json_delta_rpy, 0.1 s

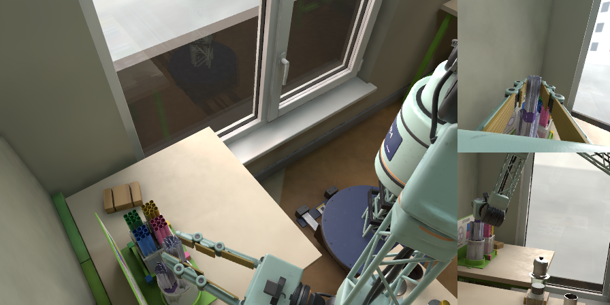R 678 602 1113, 97 -25 0, -25 -97 0, 38. Base. Camera 517 858 1802, 13 -60 -79, -98 -20 -1

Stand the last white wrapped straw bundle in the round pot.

{"arm": {"position": {"x": 0.1, "y": 0.1, "z": -12.5}, "grip": 0.18}}
